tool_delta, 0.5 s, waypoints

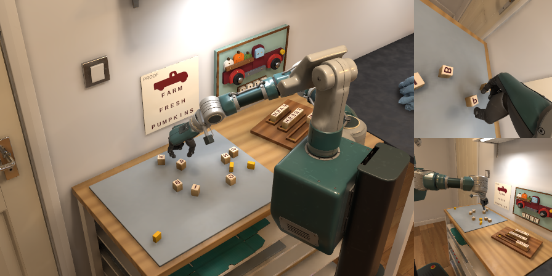R -87 1151 1443, -1 98 21, -100 1 -9, 23, tips 15 20 125, 15 73 126, 6 44 74, -10 41 66, -22 39 59. Base. Camera 1220, 0 60 80, 100 0 0

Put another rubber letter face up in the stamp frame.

R500500501516509590499t500500500i500500500m500500500r500500500l500500499 B500500500
